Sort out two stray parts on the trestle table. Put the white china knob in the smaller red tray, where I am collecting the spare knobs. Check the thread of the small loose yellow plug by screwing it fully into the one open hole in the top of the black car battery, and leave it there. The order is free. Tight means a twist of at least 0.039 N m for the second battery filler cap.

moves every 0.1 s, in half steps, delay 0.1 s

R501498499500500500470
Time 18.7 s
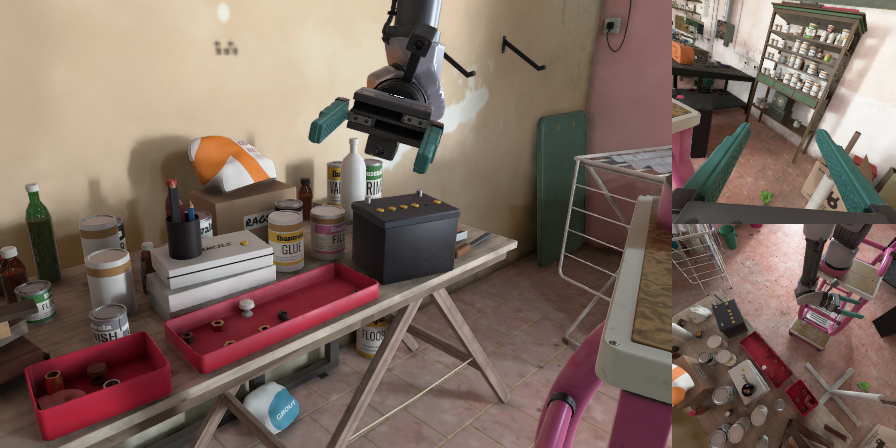C520 R508522359476507403405477522080e543422420

R497504506500504497500
R488512520500512494500
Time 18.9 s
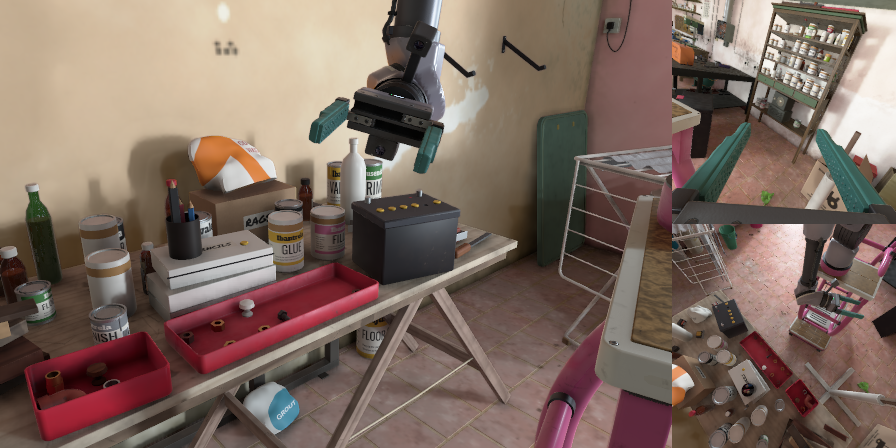C520 R508522360474507404405478524080e543422420

R481524535500520492500
R478532546500526489500
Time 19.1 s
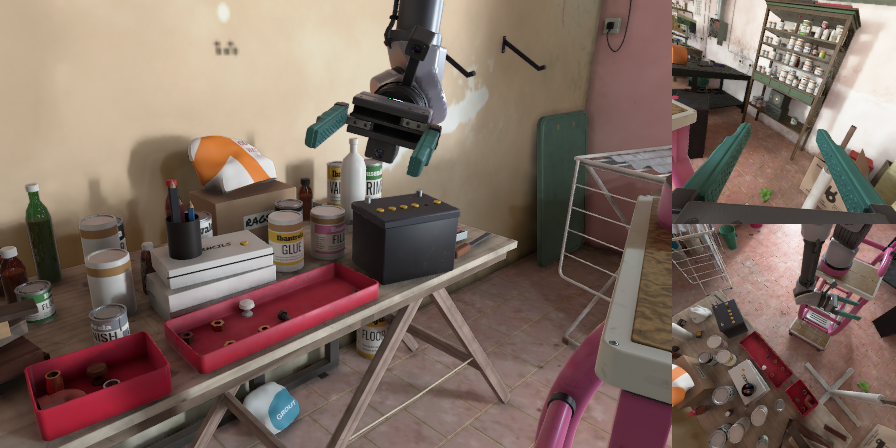C520 R506525364467508406407481531050e543424422

R473538556499530487500
R469540563500534486500
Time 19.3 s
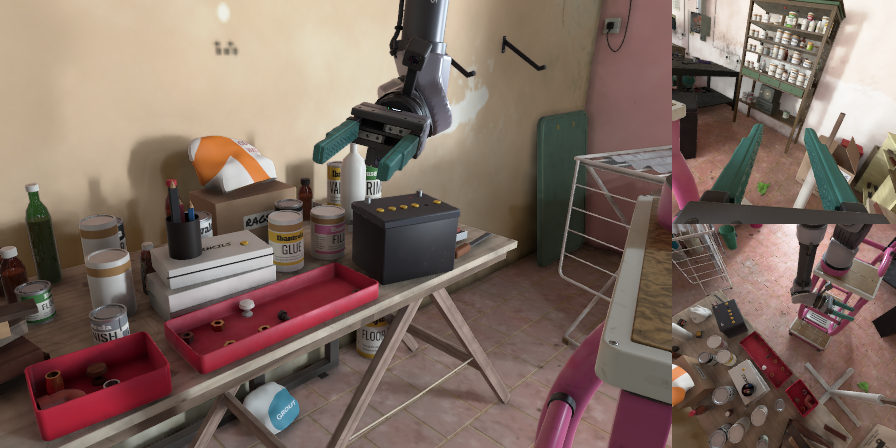C520 R503528369460509409409485539050e543426425

R467544567502536484500
R470544567502538484500
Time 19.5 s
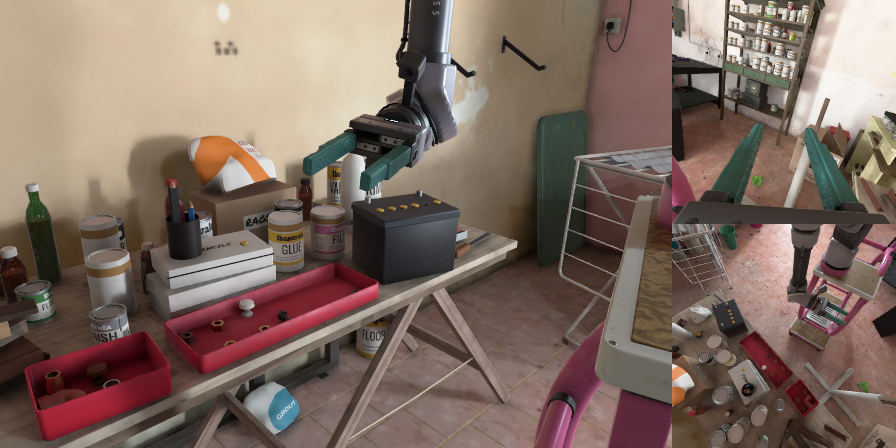C520 R500533376449511415414489550050e542429427

R470546567499538484500
R469546569499536484500
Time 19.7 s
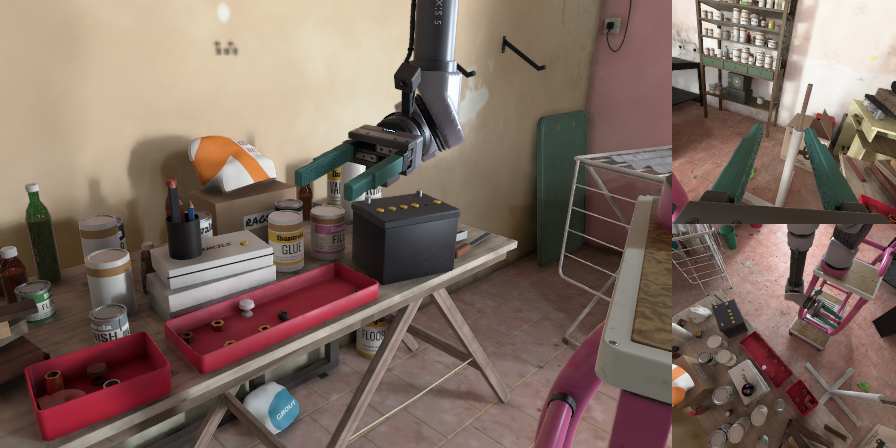C520 R497538383439514422421494561050e542432430

R469544569500536483500
R470544570502536484500
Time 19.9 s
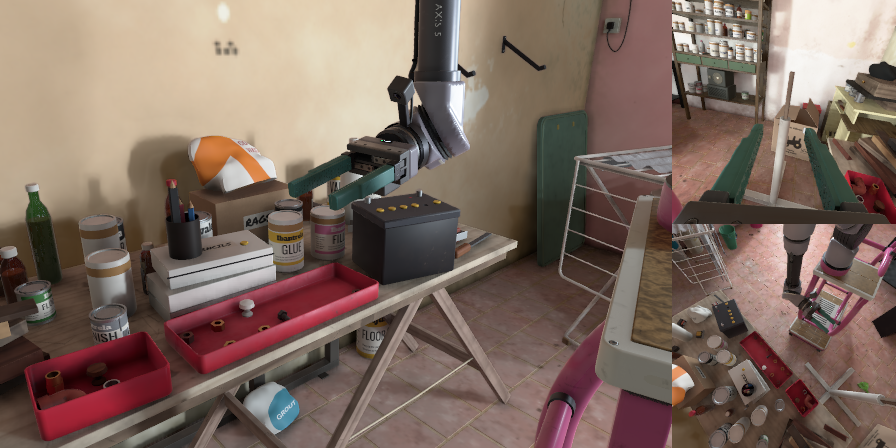C520 R493544392429519433431500573050e541434431

R470544570502538484500
R470546570500538483500
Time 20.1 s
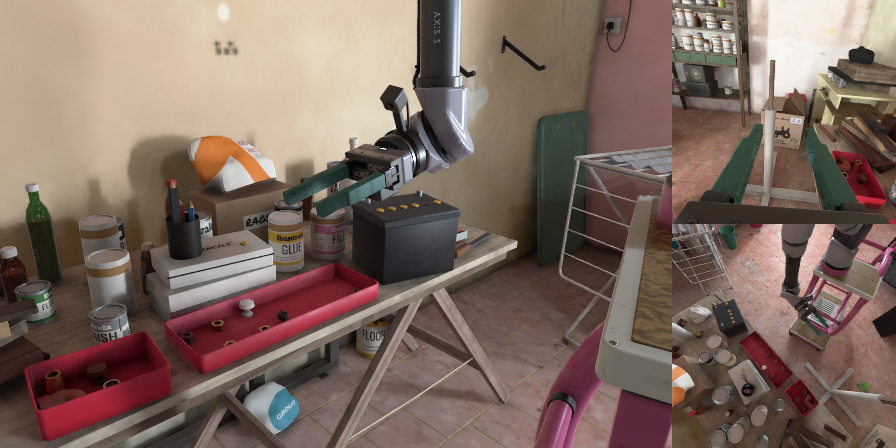C520 R490549400422523443442503581050e540436432

R472546569500536483500
R472546569502536484500
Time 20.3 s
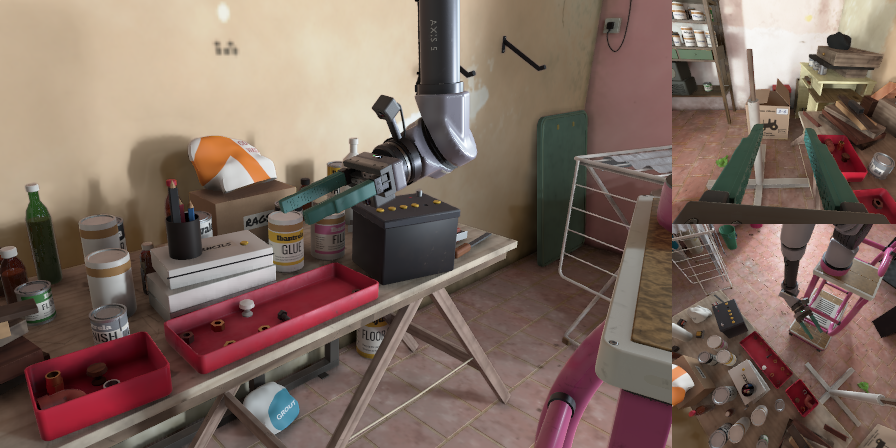C520 R487554407417528452452507588050e538438432

R472546571502538484500
R473544570499538484500
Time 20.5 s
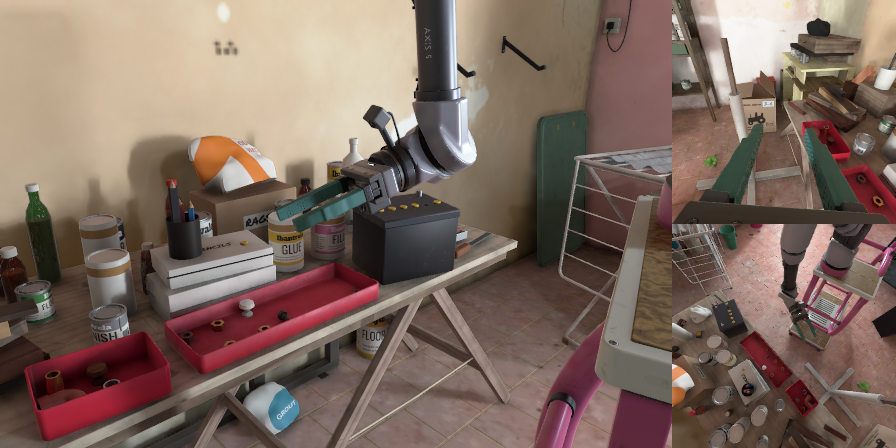C520 R484559415413533464465509593050e535441431

R474546569499536484500
R474546572500536483500
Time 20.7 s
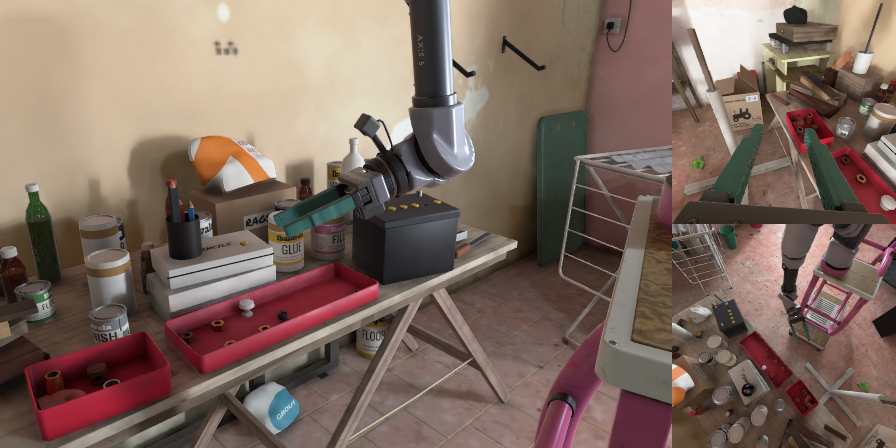C520 R482562421411536472474511596050e532443430

R474544572502538484500
R477544572502538484500
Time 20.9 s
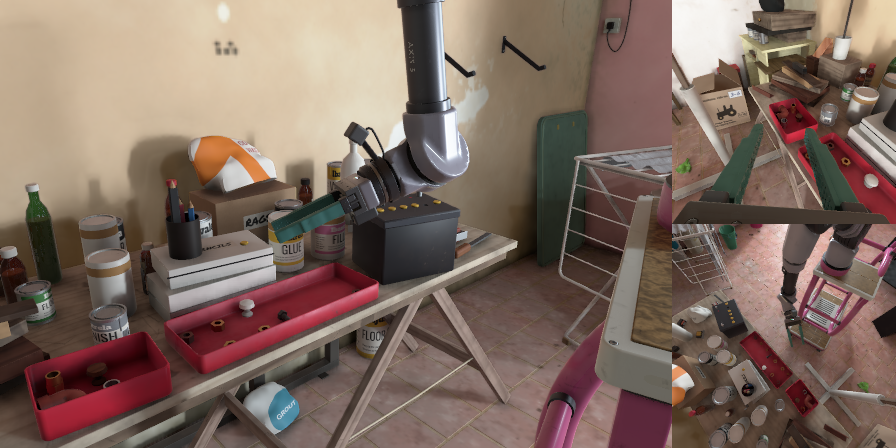C520 R478569430410542487491512599050e529445428

R477546569500538483500
R477546566500536483500
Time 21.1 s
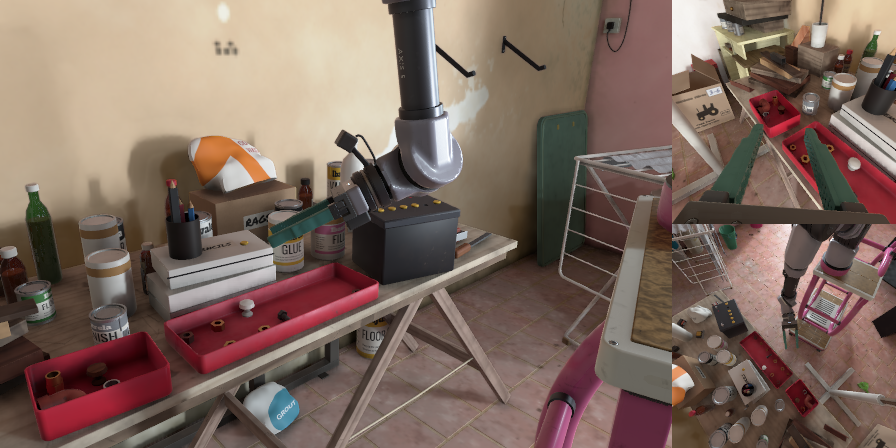C520 R476572436411546495501512599050e526447425

R479546562500536483500
R480546560500538483500
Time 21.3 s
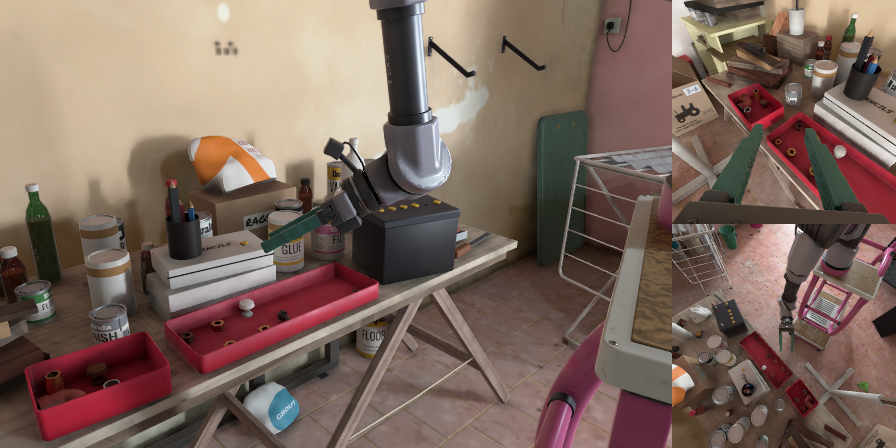C520 R474577443414551506514512598050e522449423

R482546556500538483500
R483548552500538483500
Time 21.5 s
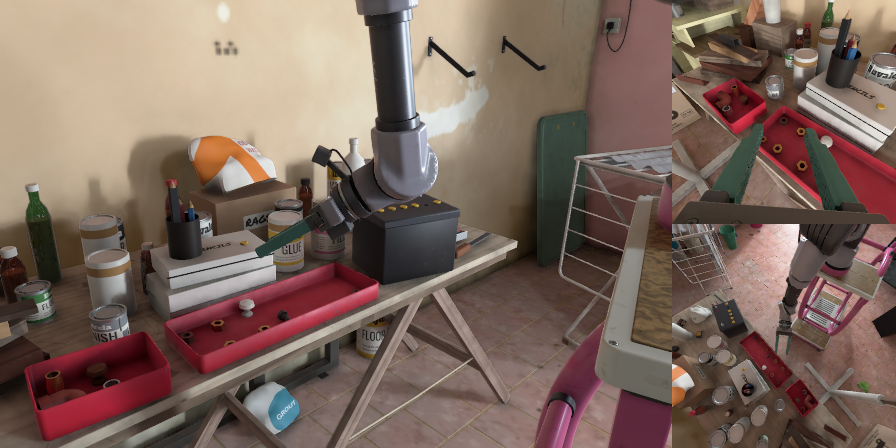C520 R472582449419556517527511596050e519451419

R482552553502538484500
R479560553502536484500
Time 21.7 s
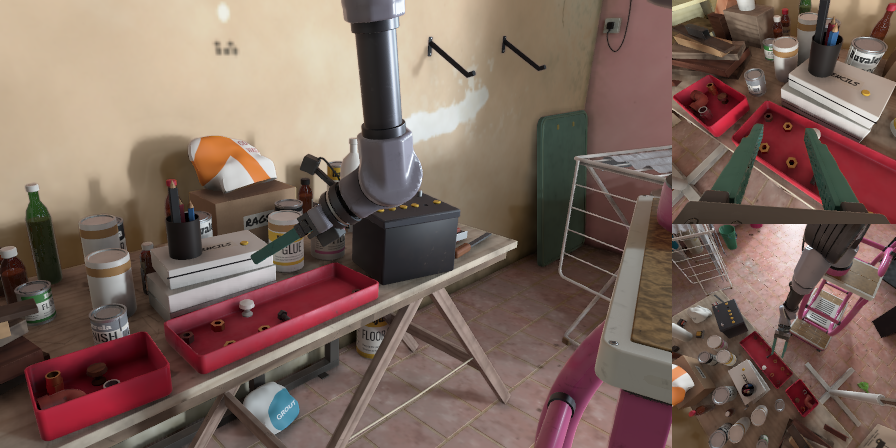C520 R470590456427561530543508590050e515454416

R479566550500536483500
R481568546500536483500
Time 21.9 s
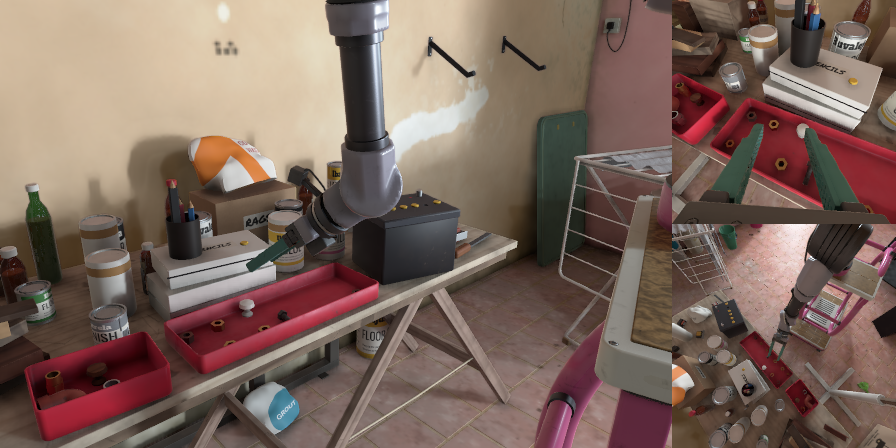C520 R468595460433564536552507585050e511459414

R485564536500532486500e452560447
R489558527499526487500e432576394
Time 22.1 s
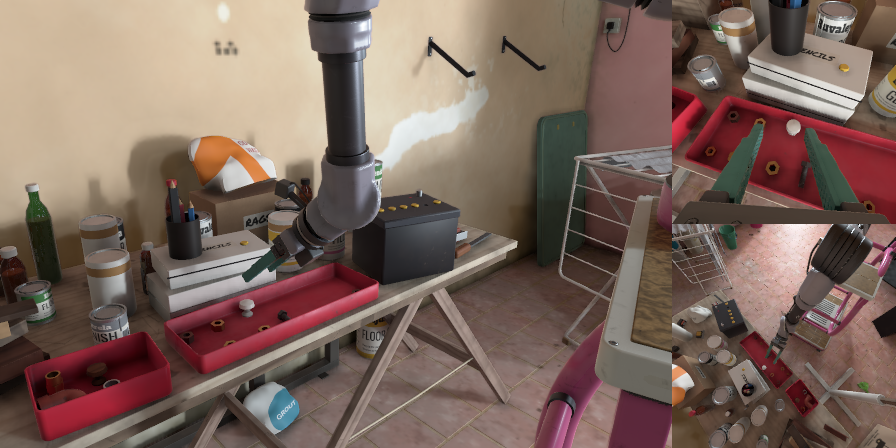C520 R466604465442568544563504577050e507465409

R491544517500522489500e425586358
R490526510502516493500e442580367
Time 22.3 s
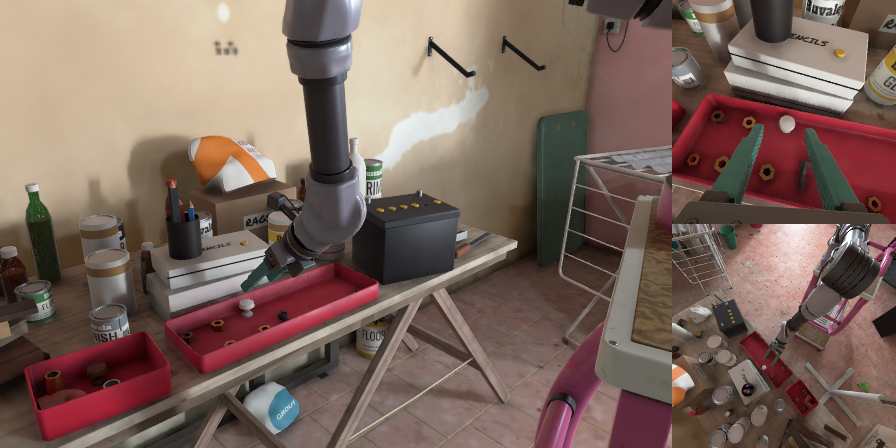C520 R465607467447570547568502574050e500474396

R493512507502510496500e467558410
R498504504e485528456
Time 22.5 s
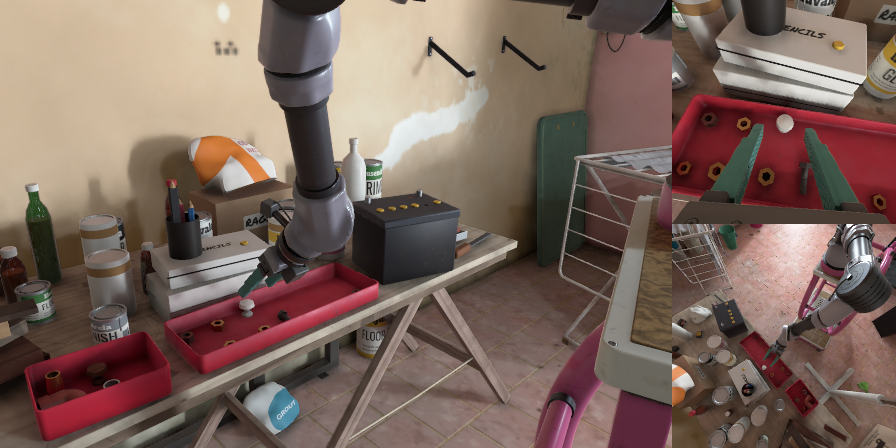C520 R465609468450571549570501571050e496480386

R500498500501502499500e496508484
Re499502496
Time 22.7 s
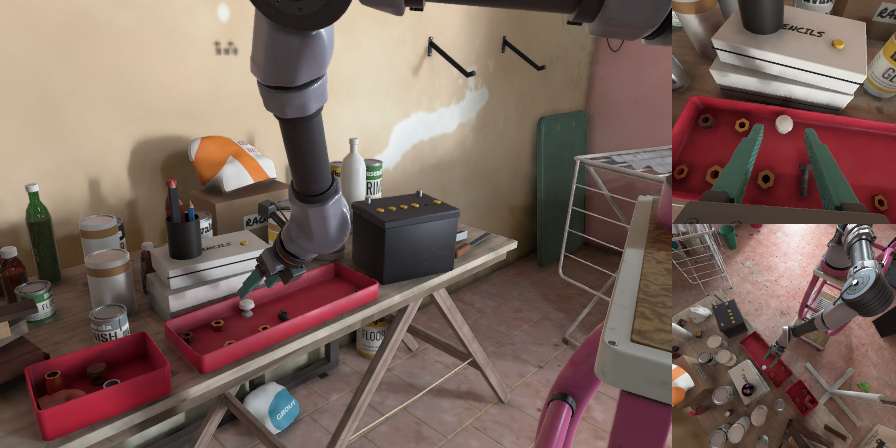C520 R464609468450571550571500570050e495481385

hold
R499506501501500501490
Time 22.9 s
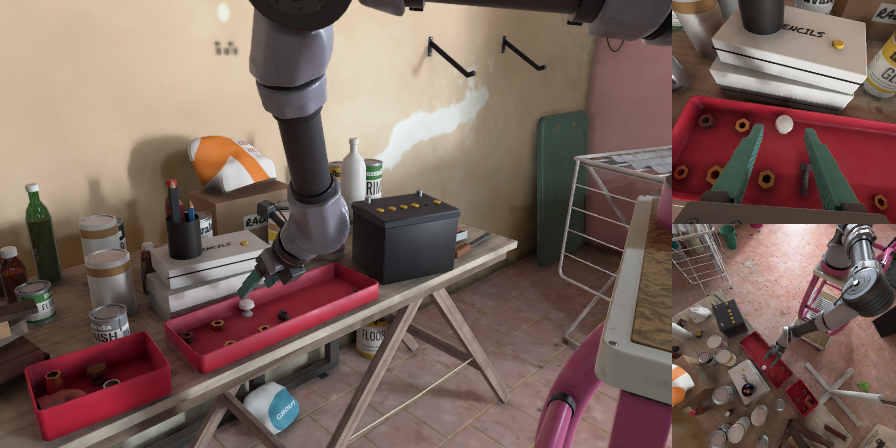C520 R464609468451571550571500570050e495481384

R494520506
R491534511e496544501
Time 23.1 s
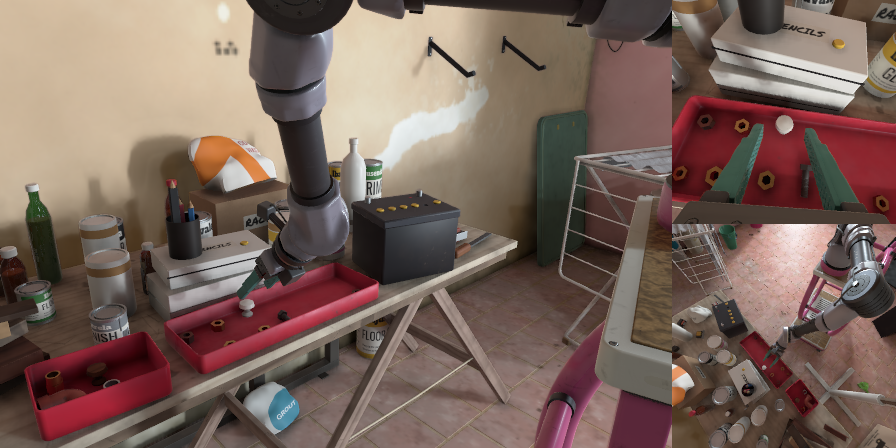C520 R463612469450571550571500570050e495484384

R487540515e496556498
R483542517e497560497
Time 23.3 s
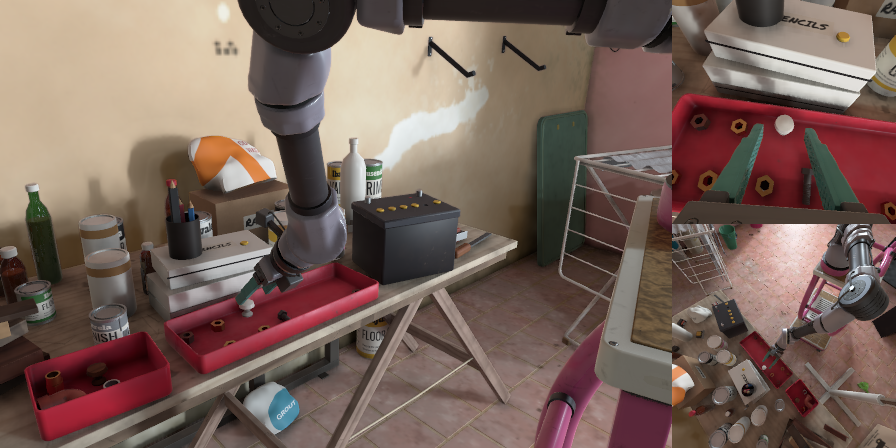C520 R462616470450571550571500570040e495489384

R480536519503500500500e499552501
R484528518e501540504
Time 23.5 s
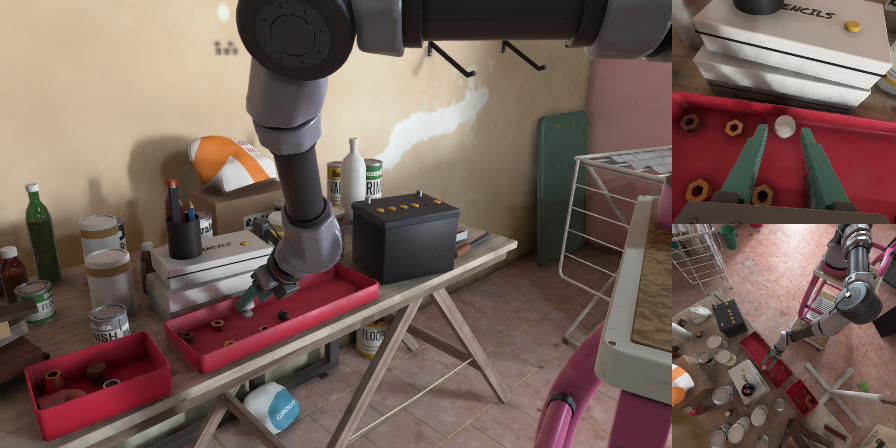C520 R460620472450571551571500570040e495495385

R487520515e501530507
R491510508e501520504
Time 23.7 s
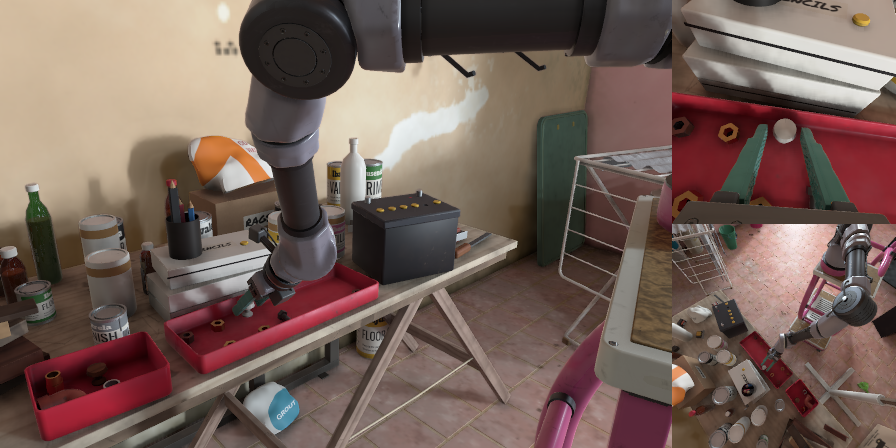C520 R459623474450570551571499570040e495498385

R496502504e501508501
Re500502500
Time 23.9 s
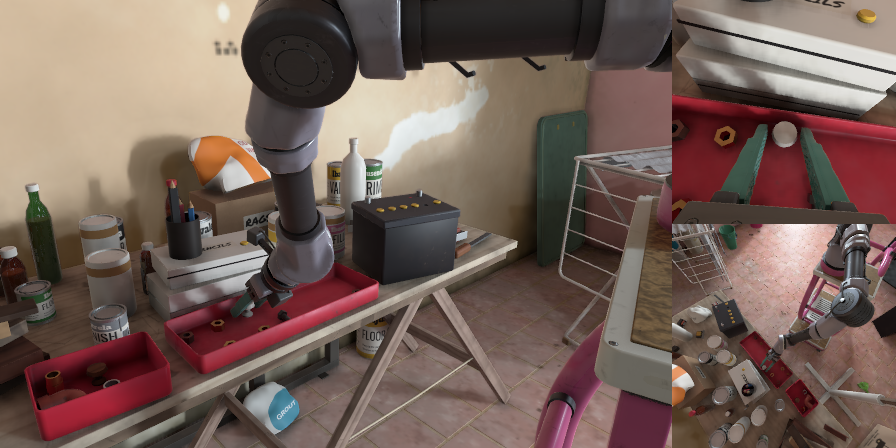C520 R458623474450570551571499570040e495499386

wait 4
R503494497
hold
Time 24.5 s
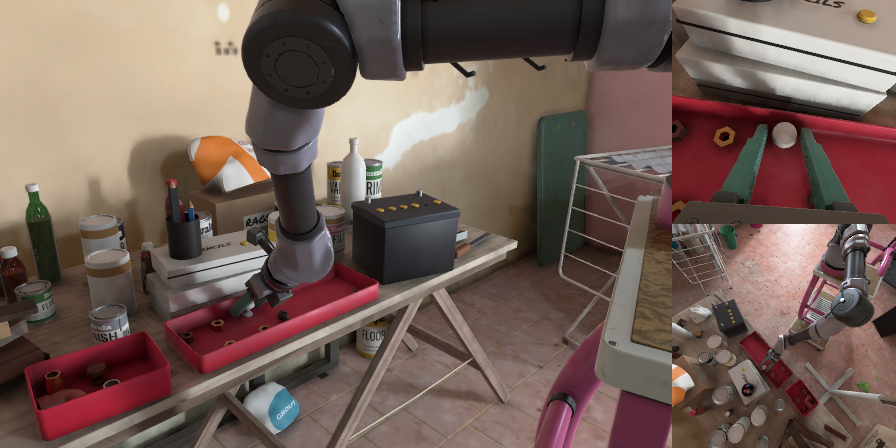C520 R458623474450570551571499570040e495499386

R501494499
hold
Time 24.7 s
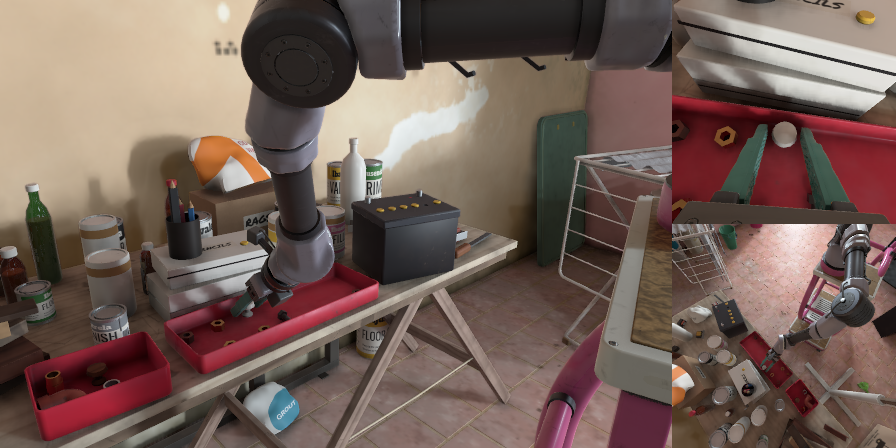C520 R458623474450570551571499570040e495499385

hold
R501498499500500500494
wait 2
